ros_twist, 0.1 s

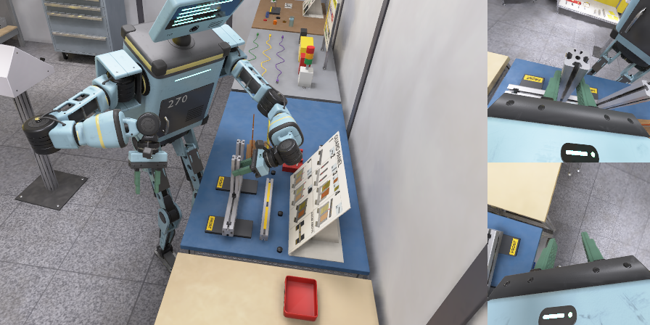R 407 -386 229, 33 -34 -88, -36 -91 21, 48. L 479 -65 188, -65 -56 -51, -65 76 0, 30. Base. Camera 1202 -784 1043, -54 56 -63, 68 73 6

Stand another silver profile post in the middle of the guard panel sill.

right_twist: {linear: {x: 0.000, y: 0.000, z: 0.000}, angular: {x: 0.00, y: 0.00, z: 0.00}}
right_gripper: {position: 0.048}
left_twist: {linear: {x: -0.005, y: 0.002, z: -0.018}, angular: {x: 0.00, y: 0.00, z: 0.00}}
left_gripper: {position: 0.001}
cmd_vel: {linear: {x: 0.000, y: 0.000}, angular: {z: 0.00}}
